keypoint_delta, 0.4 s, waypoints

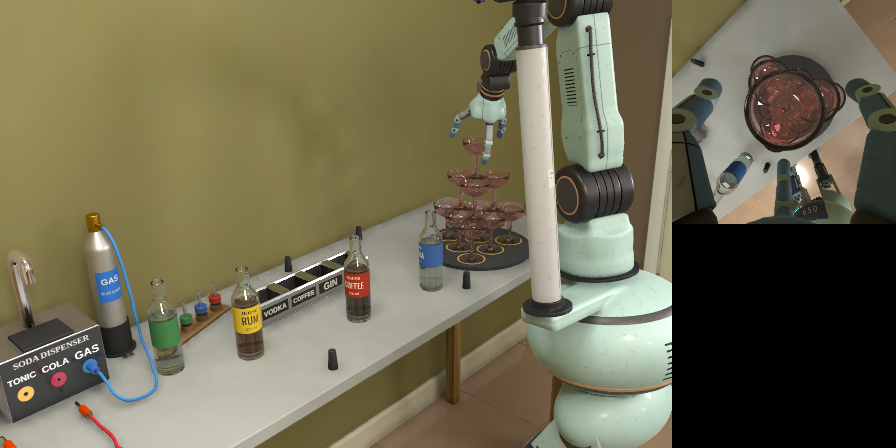R 356 463 1786, -10 91 40, 88 28 -40, 132, tips 0 -75 147, 65 38 147, -62 36 148. Base. Camera 776, -2 35 94, 100 6 0

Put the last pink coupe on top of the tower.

R513434444492498505509503496t500492499i507504499m491505499 B500500500
